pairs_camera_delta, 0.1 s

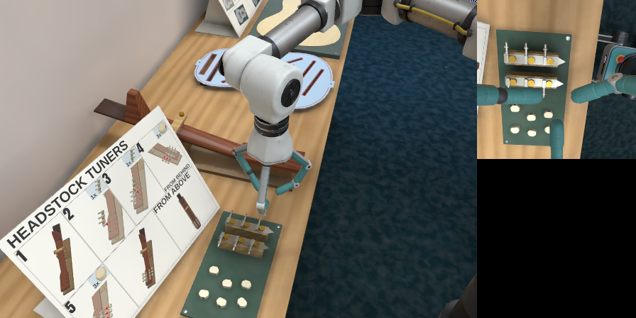R 59 90 881, 1 72 69, 73 47 -50, 33, tips 0 -22 167, 20 12 167, -20 12 167. Base. Camera 1668, 0 -72 -69

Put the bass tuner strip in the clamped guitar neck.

position x=-37 y=+40 z=+26 rotation rx=+0.0 ry=-0.2 rz=+0.3 grip=+1 thumb thumb_x=+0 thumb_y=+0 thumb_z=+0 index index_x=+0 index_y=+0 index_z=+0 middle middle_x=+0 middle_y=+0 middle_z=+0 | base forward=+0 left=+0 turn_left=+0.0
